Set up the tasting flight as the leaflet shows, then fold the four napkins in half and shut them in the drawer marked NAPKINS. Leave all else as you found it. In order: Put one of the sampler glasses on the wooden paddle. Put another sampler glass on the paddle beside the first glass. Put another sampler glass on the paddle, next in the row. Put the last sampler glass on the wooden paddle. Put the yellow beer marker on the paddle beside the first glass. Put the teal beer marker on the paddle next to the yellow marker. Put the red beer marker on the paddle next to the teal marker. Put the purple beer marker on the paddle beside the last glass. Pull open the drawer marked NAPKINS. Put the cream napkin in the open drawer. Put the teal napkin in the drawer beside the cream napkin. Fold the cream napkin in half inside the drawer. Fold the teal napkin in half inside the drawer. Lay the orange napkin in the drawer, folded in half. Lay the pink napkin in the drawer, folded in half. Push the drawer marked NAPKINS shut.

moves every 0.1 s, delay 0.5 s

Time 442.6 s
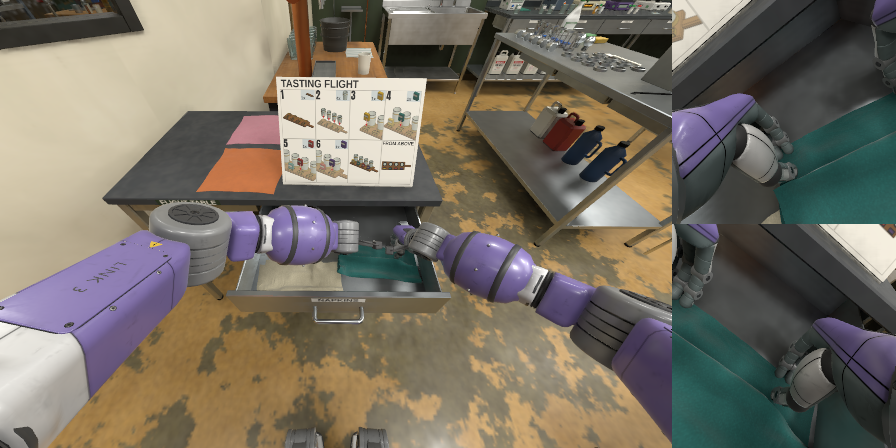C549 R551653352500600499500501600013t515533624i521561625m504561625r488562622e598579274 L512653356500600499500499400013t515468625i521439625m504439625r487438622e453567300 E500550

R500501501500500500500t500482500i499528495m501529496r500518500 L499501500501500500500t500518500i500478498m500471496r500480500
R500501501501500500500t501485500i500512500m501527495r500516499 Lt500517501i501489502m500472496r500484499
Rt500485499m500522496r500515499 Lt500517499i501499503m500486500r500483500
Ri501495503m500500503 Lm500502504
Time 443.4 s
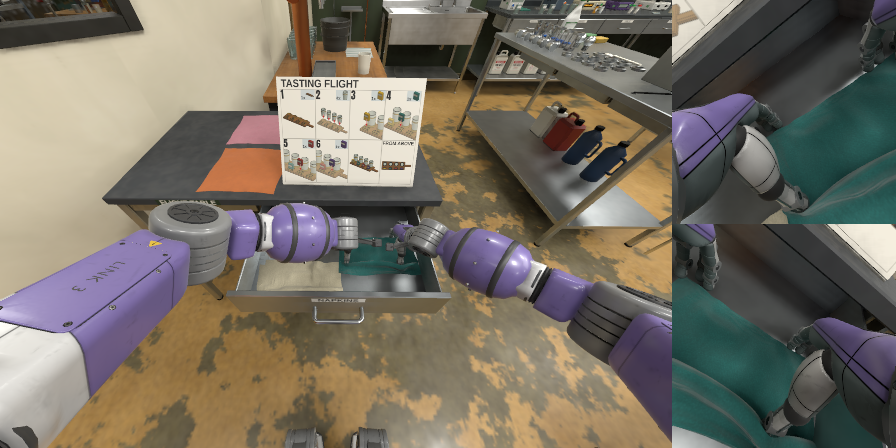C549 R551653353500600496500504600096t515496624i521610621m505616620r488597622e597578275 L512653355500600495500495400096t515504625i521393623m504385620r487403622e453567300 E500550

Rm500495501 L500501499500500500500m500504501
Lm500504501
Rm500495501 Lm500504501
R500501500
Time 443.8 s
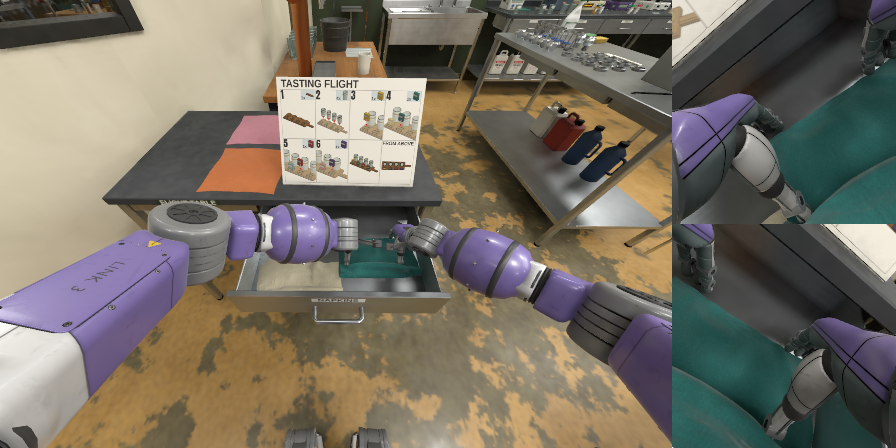C549 R551652353500600497500503600096t515488623i521606624m504609625r487606622e597578275 L512653355500600497500497400096t515512623i521394624m504391625r487393622e453567300 E500550

R500501500500500500500 L500501499500500500500i500496499
R500501501 Lm500504501
hold
hold
hold
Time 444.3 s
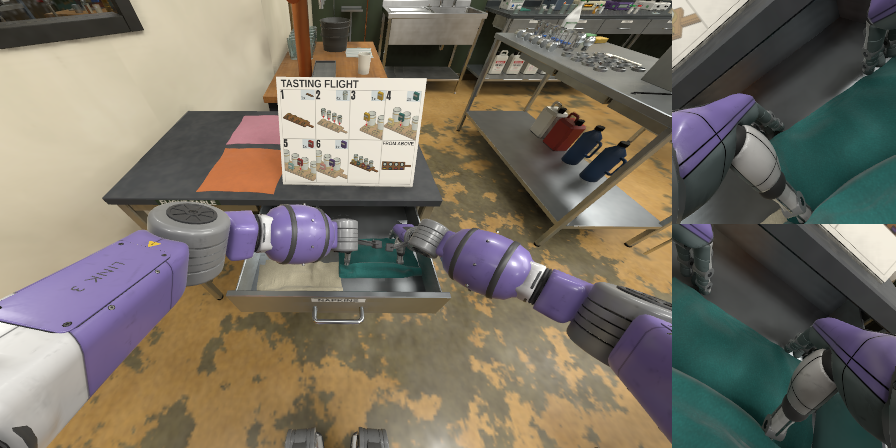C549 R551652354500600497500503600096t515488623i521606624m504607625r487607622e597578275 L511652355500600497500497400096t515512623i521398625m504393625r487393622e453567300 E500550

hold
R500501501
Rm499498500 L500501499
Rm499499500 L501501499500500500500
hold
R500501501500501500500 Lm500502500
